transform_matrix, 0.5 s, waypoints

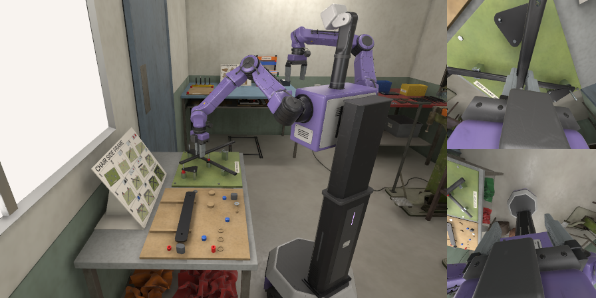R 357 -37 464, 0 0 -100, 0 -100 0, 94. L 405 509 109, 0 0 -100, 96 29 0, 21. Base. Camera -743 992 702, 80 -43 -41, -47 -88 1
right matrix: 1.000 0.000 0.000 0.357 0.000 -1.000 0.000 -0.037 0.000 0.000 -1.000 0.464; gripper: 0.094
left matrix: -0.290 0.957 0.001 0.405 0.957 0.290 -0.002 0.509 -0.003 0.000 -1.000 0.109; gripper: 0.021
base: 0.000 0.000 0.000

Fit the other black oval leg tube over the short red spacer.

left matrix: -0.290 0.957 0.001 0.405 0.957 0.290 -0.003 0.509 -0.003 0.000 -1.000 0.095; gripper: 0.000
base: 0.000 0.000 -0.001
